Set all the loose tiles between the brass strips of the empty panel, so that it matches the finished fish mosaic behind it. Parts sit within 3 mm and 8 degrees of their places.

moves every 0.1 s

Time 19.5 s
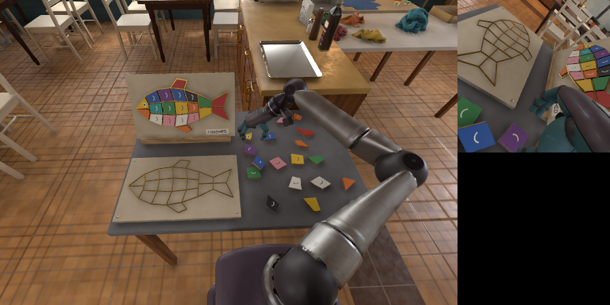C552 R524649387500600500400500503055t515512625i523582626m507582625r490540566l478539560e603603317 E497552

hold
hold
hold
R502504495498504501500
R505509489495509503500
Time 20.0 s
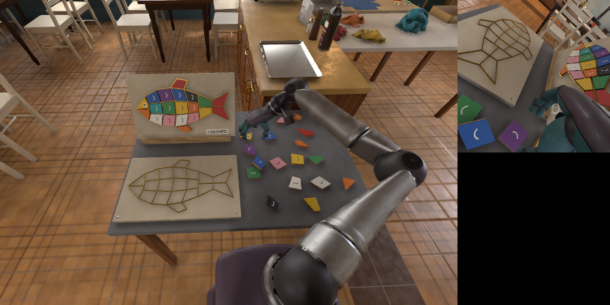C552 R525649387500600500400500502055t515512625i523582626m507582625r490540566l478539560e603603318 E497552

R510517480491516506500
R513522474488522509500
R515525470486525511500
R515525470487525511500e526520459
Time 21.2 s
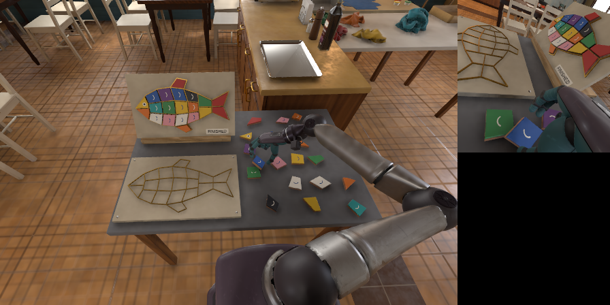C552 R532663372477596482412488546055t515512625i523582626m507582625r490540566l478539560e617613298 E497552

R499489499499503499500
R499494499
R499504499499503499500
R499509499
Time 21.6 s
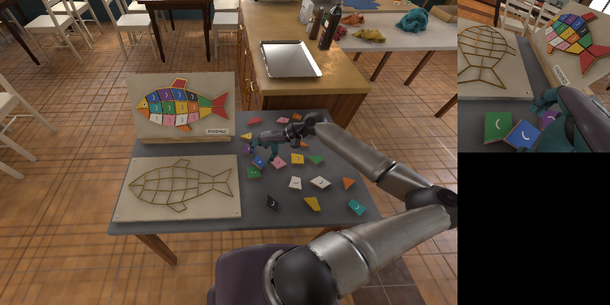C552 R532661372477596481413489548055t515512625i523582626m507582625r490540566l478539560e617610297 E497552

hold
hold
hold
hold
R500494499
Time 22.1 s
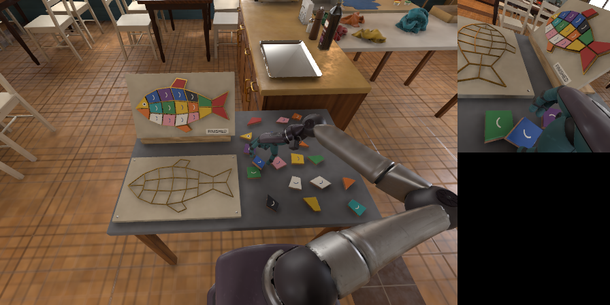C552 R531663372477596481414489549055t515512625i523582626m507582625r490540566l478539560e617611297 E497552

R500490499500501501500
R500495499500501502500
R500504499
R499508499e500510501
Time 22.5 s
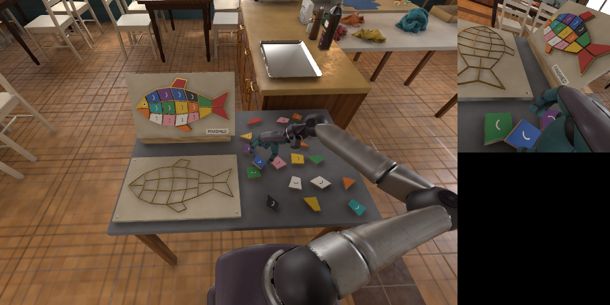C552 R531662372476595481414488550055t515512625i523582626m507582625r490540566l478539560e617611297 E497552

hold
hold
hold
hold
R500493499
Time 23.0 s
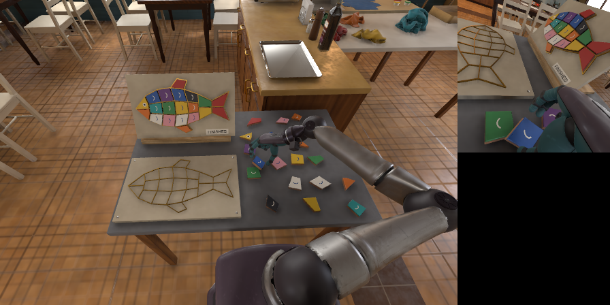C552 R531664372475595481414488550055t515512625i523582626m507582625r490540566l478539560e617613297 E497552

R500489499500501501500
R500494499
R500504499
R500508499
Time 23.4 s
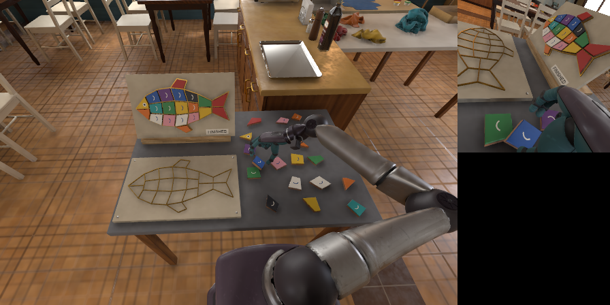C552 R531662372474595481415487551055t515512625i523582626m507582625r490540566l478539560e617612296 E497552

hold
hold
hold
R499509500499499499500
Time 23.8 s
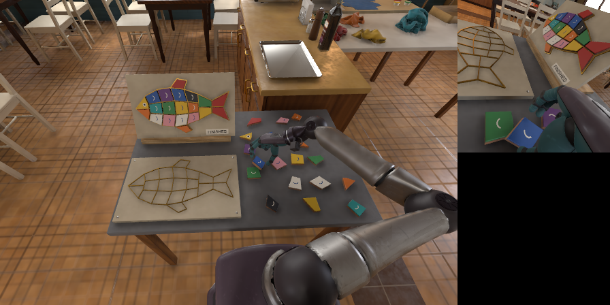C552 R531664372474595481415487551055t515512625i523582626m507582625r490540566l478539560e617613296 E497552

R499516500498499497500t500507500i500496500m500495500
R499517500
R499510499t500506500i500495500m500495500
R500504499t500505500i500495500m500495500
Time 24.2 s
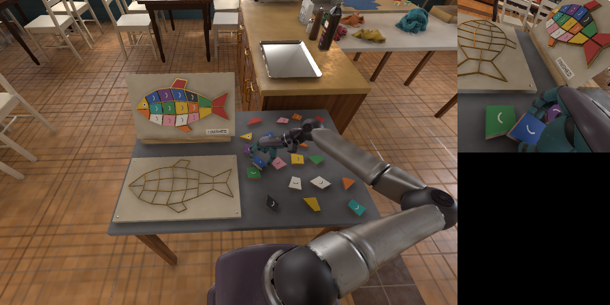C552 R531668372477595479414490550045t515518625i523578626m507577625r490540566l478539560e616613298 E497552

Rt500499500i500494500m500499500
R500501499t500501499i500498499m500499499
Rt500507499i500497499m500497499r500500499l500500499
Rt501514498i500496499m500495499r500500497l501500497
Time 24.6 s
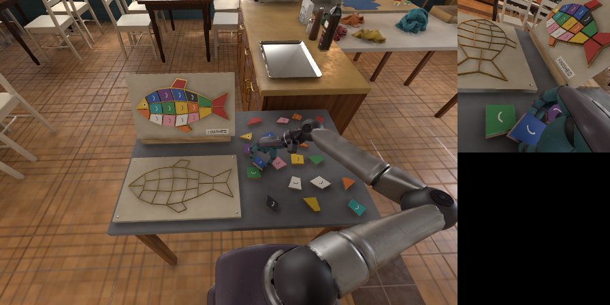C552 R532669372477595479414490550044t515517624i523576625m507577625r490540566l478539559e616614298 E497552

R499499499t501514498i500494499m500494499
R499494499i499493499m499493499r500500497l501501497
R497487499500499500500r500500497e499497502
R489479498501497499500t501513498l500500498e497493506
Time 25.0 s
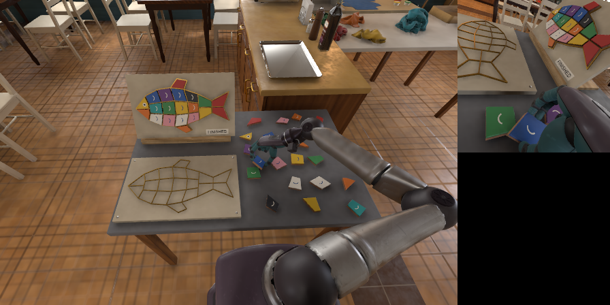C552 R531667372477595479414490550042t515518624i523575625m506576625r490540561l479540556e616613298 E497552

R478476496502494498500r500500497l500500498e494488512
R461477493503489497500
R447481491504485496500i500494499r500501497l500501498
R435487489505482496500e472484544
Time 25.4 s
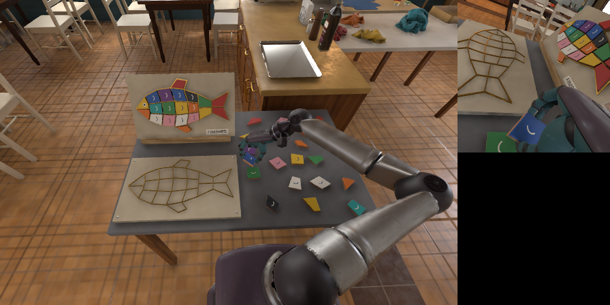C552 R518659370483597480408492538042t515518624i523575625m506576625r490541558l479541553e613608305 E497552

R428493488507480495500e466489549
R425498487507480496500r500501498l500501498
R425499487508479496500
R425500487508479497500e449492549
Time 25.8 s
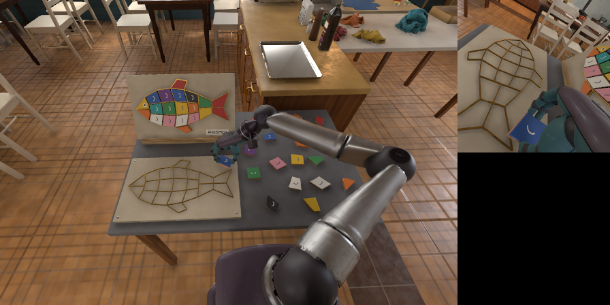C552 R493659366493599485401495514042t515518624i523575625m506576625r490542556l478542551e600605322 E497552

R426499487508479497500e444494547
R425499487508479497500e440497544
R427499487508480498500r499501500e438497539
R431500487508481499500e439499533
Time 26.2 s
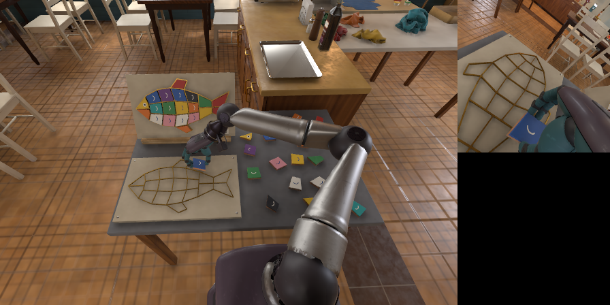C552 R471659362499600492400498491042t515518624i523575625m506576625r490542556l478542551e580602337 E497552

R438502488507483499500e442502527
R452507491506486500500e455505519
R467511493504490500500e467509513
R483510496
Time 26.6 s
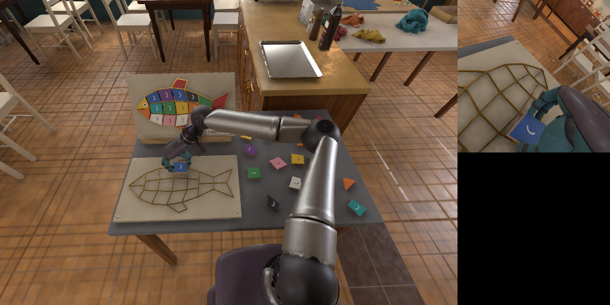C552 R452662359501600500404501473042t515518624i523575625m506576625r490543556l478542551e563603345 E497552

hold
hold
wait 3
R502499500
R503499500
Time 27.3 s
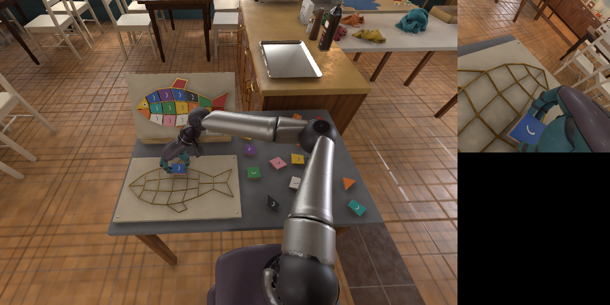C552 R451662359500600500404500472042t515518624i523575625m506576625r490543556l478542551e561604345 E497552

hold
hold
Rt500514497m501494498
hold
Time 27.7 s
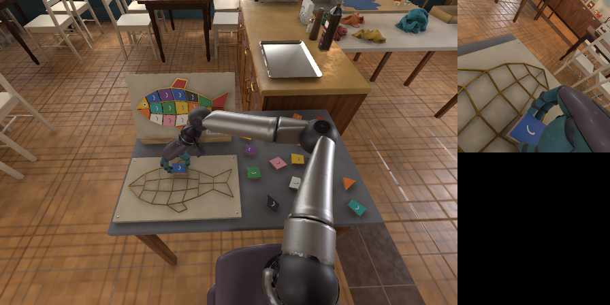C552 R452662359500600500404500472042t515518624i523575625m506576625r490543556l478542551e562604345 E497552

hold
R500500497504502500500
R500501495506504499500
R500504495506504499500
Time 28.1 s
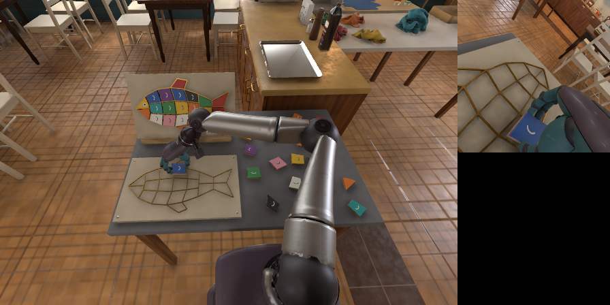C552 R452663359501600503404502474042t515519624i524575625m507576625r490543556l478542551e562602345 E497552

R500506496
R501509499
R501509499t501510499i499495500m499495499
R501507499t500503500i500498500m500498500
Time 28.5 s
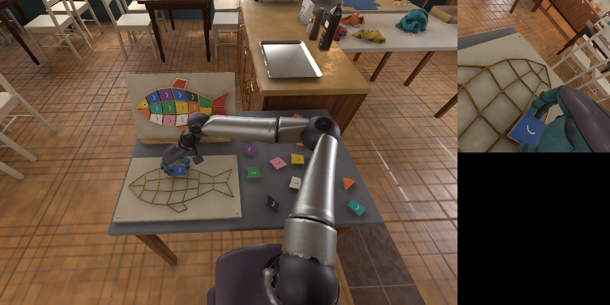C552 R452666358501600506403503476042t515519624i524575625m507576625r490543556l478542551e562601345 E497552

R500504499t500499500i500501500m500501500
Rt500497500i500503500m501503500
R501498499t500496500i500505500m500505500
R501492499m500503500
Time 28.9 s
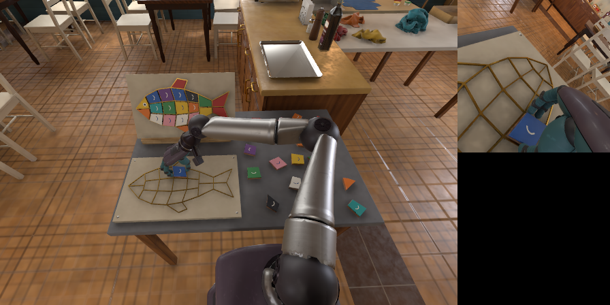C552 R451667358501600506403503476049t515515624i524578626m507579625r490543556l478542551e562602345 E497552

R503486499500501500500t500501500i500499500m500498500r500499502l500499501
R512480499500504500500m499497500r500499504l501497503e513490494
R524477499500507500500l501498505
R543482499500513501500r500499506
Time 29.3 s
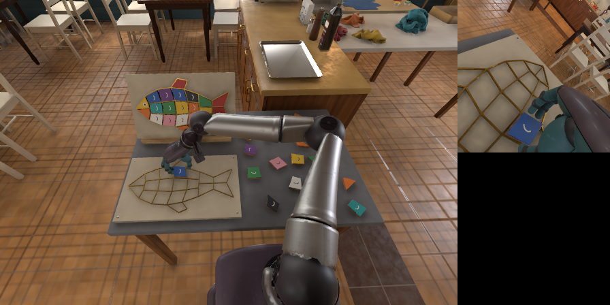C552 R455661358502600506402503480047t515516624i524578626m506578625r490542560l479539554e565598343 E497552

R558489500499518501500l500500502e555480470
R571496503499523501500r500499505l500500502e564480460
R577499508499527501500r500500502e563481453
R579500514499529500500r500500502l500500502e558480449
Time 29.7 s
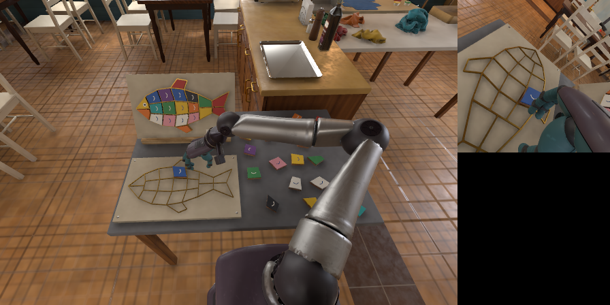C552 R476659360502600505400501504047t515516624i524577626m506578625r490540565l478539557e585591331 E497552

R579500520499531500500e550480447
R576499528499532500500l501500502e539480451
R573499535499534501500e529481456
R567499544499535501500e517481467
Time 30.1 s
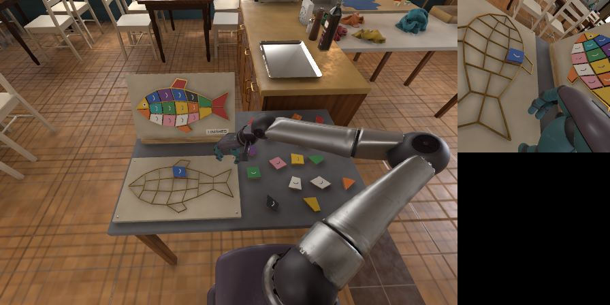C552 R502659369502600503409501541047t515516624i524577626m506577625r490540566l479539559e600585314 E497552

R562500552499535501500e506481479
R553499560500534501500e495481494
R547499565500534500500e486483506
R538499570500533500500e478486518
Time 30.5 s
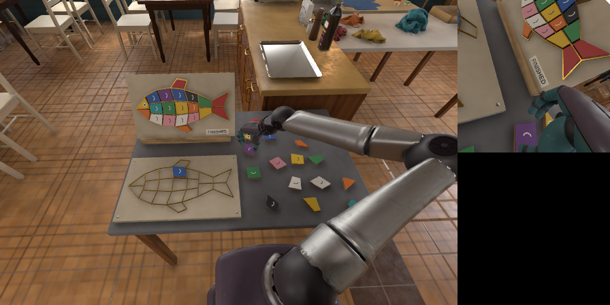C552 R522659388501600500433501574047t515516624i524577626m506577625r490540566l479539559e601579310 E497552

R531499574501533500500e471491528
R522498578501531501500e466497536
R516499579501529500500e462504540
R510505575501526500500e460513543
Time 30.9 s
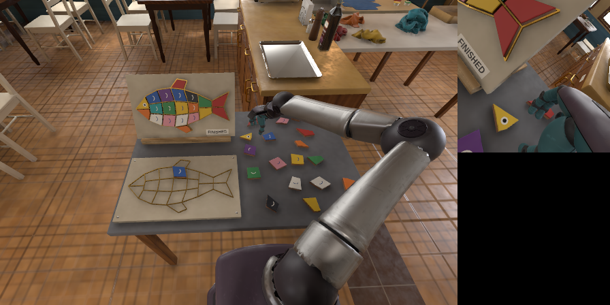C552 R531659414500600499465500594047t515516624i524577626m506577625r490540566l479539559e591578320 E497552

R506512568501523500500e460520542
R502517552501517500500
R500518537501512500500
R498513519
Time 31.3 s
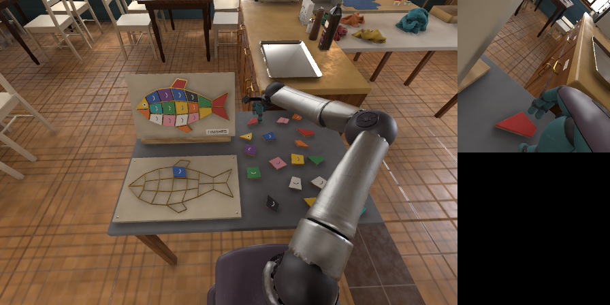C552 R533664434499600499487500599047t515516624i524577626m506577625r490540566l479539559e579584332 E497552

R498506508
R498501502501501499500
hold
hold
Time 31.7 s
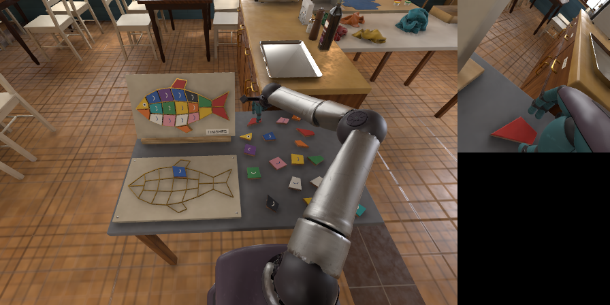C552 R533665436500600500490500599047t515516624i524577626m506577625r490540566l479539559e577586334 E497552

hold
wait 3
R499499498
hold
hold
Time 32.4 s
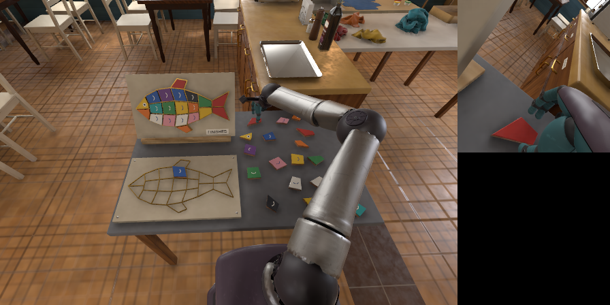C552 R533665436500600500490500599047t515516624i524577626m506577625r490540566l479539559e577585334 E497552

hold
R500509499
R500516499500499500500t500505500i500495500m500495500
R500518499
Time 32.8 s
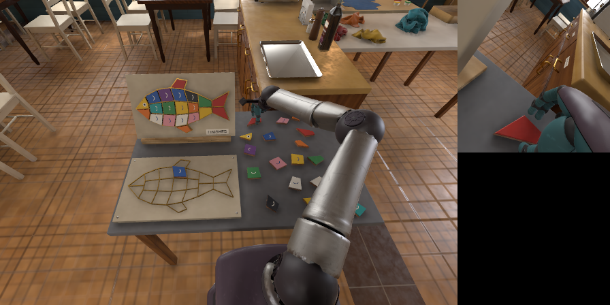C552 R532668436500600500489500599044t515517624i524576626m506576625r490540566l479539559e577586334 E497552

R501511499t500505500i500494500m500495500
R501505499t500504500i500494500m500495500
Rt500504500i500494500m500495500
Rt500499500i500499500m500495500
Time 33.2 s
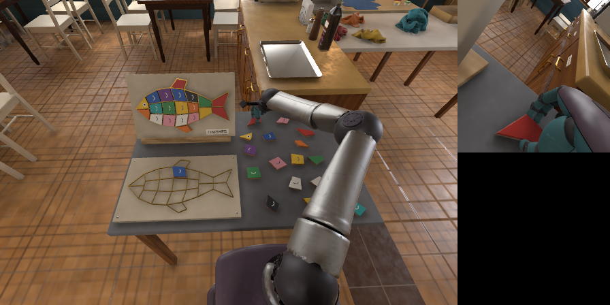C552 R533671436500600500489500599033t515521625i524570626m506568625r490540566l479539559e577588335 E497552

Rm500495500
Ri500500499m500495500
Rt501507499i500495499m500499499r500500499
Rt501513498i499493499m500499499r500500497l500500498
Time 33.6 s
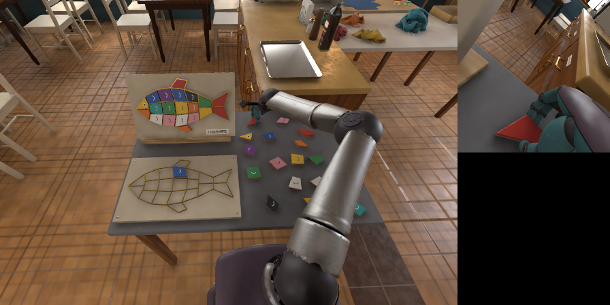C552 R533671436500600500489500599032t515521624i524569625m506566625r490540566l479539559e577588335 E497552

R500498499t501517497i499492499m500497498
R500493499t501515497m500495498r500500497l501500497
R500486498500499500500i499491498r500500497e504498497
R500479493500495500500r500500497l501501498
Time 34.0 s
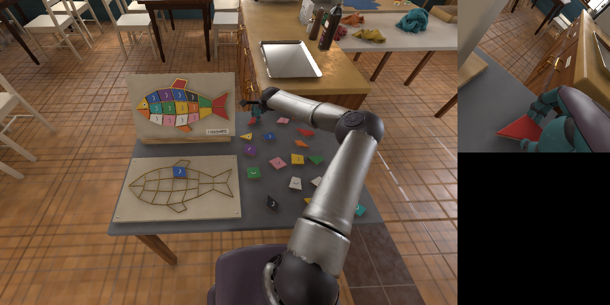C552 R533669436500600500488500599030t515523624i524569626m506567625r490540562l479539556e577587334 E497552

R501475487500489500500r500500497l500500498
R500474479500481501500
R500475472500475501500r500501497l500500498
R500482467500471500500e536515479
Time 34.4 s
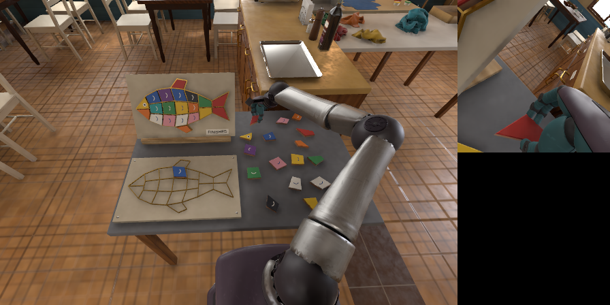C552 R533660429500600500467500594030t515523624i524569626m506566625r490541559l479540553e584586329 E497552

R499490465500468500500
R497497463500465500500r500501498l500501498
R496499461500463501500
R494500459500461501500
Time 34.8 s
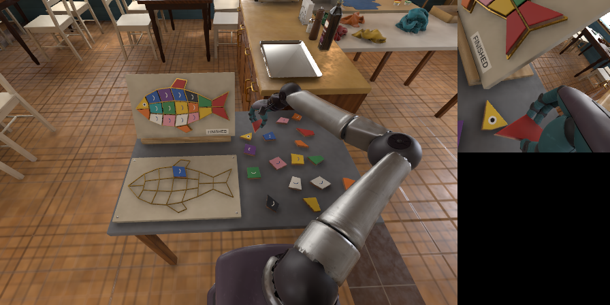C552 R532659418500600501436500577030t515523624i524569626m506566625r490542557l478541552e596594323 E497552

R493500458500459500500t502513497r499501499l500501499e518535492
R491500457499457500500e512535496
R489500457499456500500
R487500458499456500500
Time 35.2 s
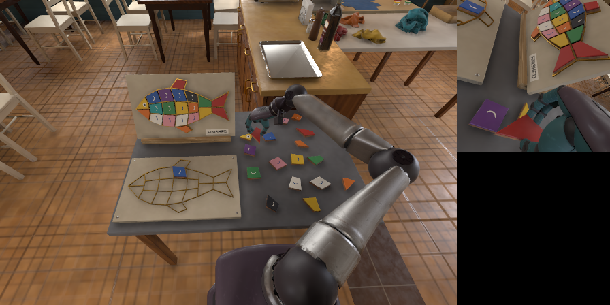C552 R529659402500600501405500532030t515523624i524569626m506566625r490542556l478542551e601605320 E497552

R486500458499456500500
R484500459499456500500e492515510
R482500460499456500500e487513515
R480500461499457500500e485511516
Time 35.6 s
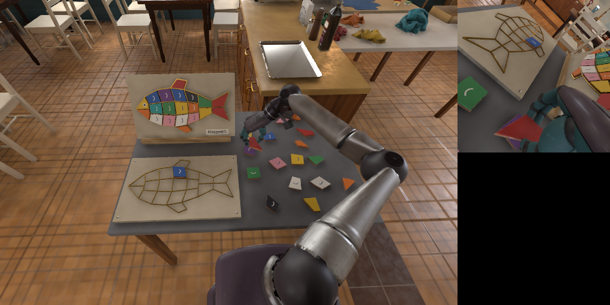C552 R524659389500600501402500481030t515523624i524569626m506566625r489542556l478542551e599610323 E497552

R479500462499457500500e481507519
R478500462499457500500e478504521
R476500463499456500500e475502522
R474500464499456499500e473502522
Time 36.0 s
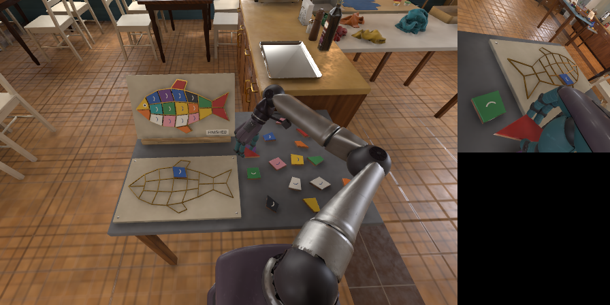C552 R516660376499600501424500435030t515523624i524569626m506566625r489542556l478542551e593612329 E497552

R473500464500456499500
R471500465500457499500e468491522
R470500466500457499500e465481521
R468499467499457499500e458469521
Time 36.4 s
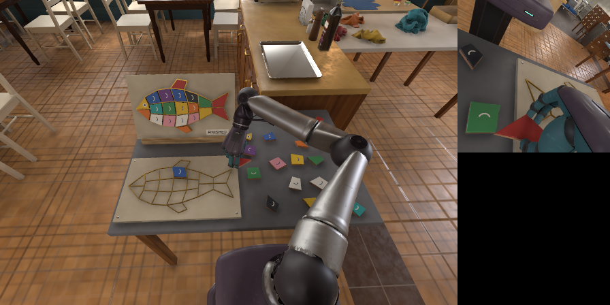C552 R507660364500600501466501406030t515523624i524569626m506566625r489542556l478542551e583609336 E497552

R468499469499457500500e455461518
R468500471499460500500e452459515
R471502474500464500500e452463512
R477507480500472500500e460472508
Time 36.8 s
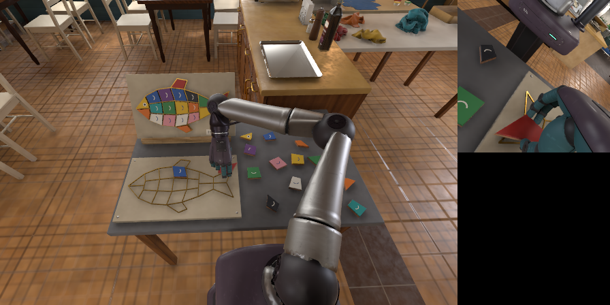C552 R497659356500600500508500400030t515523624i524569626m506566625r489542556l478542551e568595342 E497552

R484511486500481500500
R492510492500490500500
R497506496
hold
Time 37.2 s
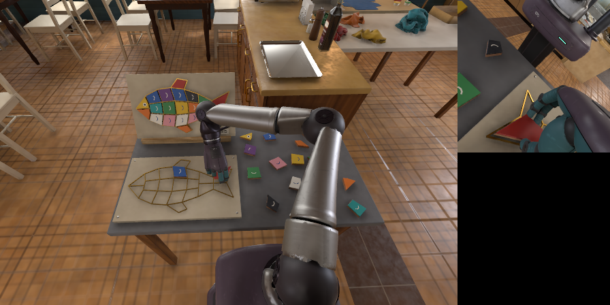C552 R493663352500600500525500403030t515523624i524569626m506566625r489542556l478542551e560592343 E497552

hold
hold
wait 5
R500504499500500498500
R499508499500501496500
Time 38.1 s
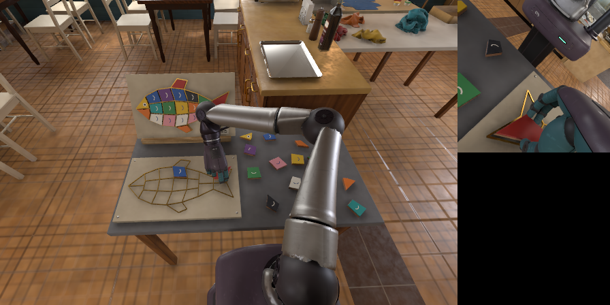C552 R493664352501600500525500403030t515523624i524569626m506566625r489542556l478542551e560592343 E497552

R499511499500501496500
R500510499t502510498i499493498m500497499
R501507499t501503500i500497500m500499500
R501504499t500499500i500501500m500501500
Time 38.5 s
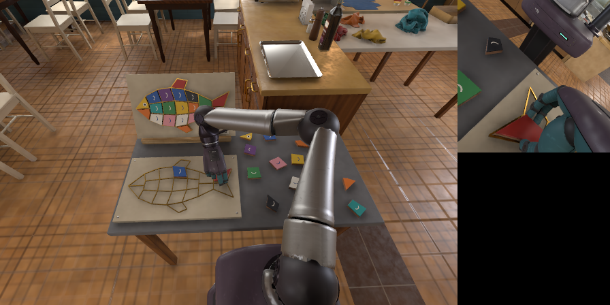C552 R493667352504600500524499403031t515522624i524570626m506567625r489542556l478542551e558594344 E497552

Rt500497500i500503500m500503500
R501498499t500496500i500505500m500505500
R501492499t500495500i500506500m500508500r500500503l501499504
R502486499500501500500m500507500r500499504l500499503
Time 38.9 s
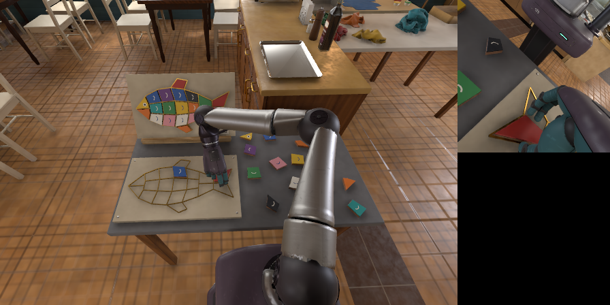C552 R493666352504600500524499403043t515517625i524576626m507574625r490542558l478541553e558594344 E497552

R511480499500503500500t500494500i500507499m500509500r500498507l501498506
R522477498500506500500t500496500l500499503
R540482498500511500500r500501503l500500503
R554489498500515501500i500501500r500500502l500500502e553490475
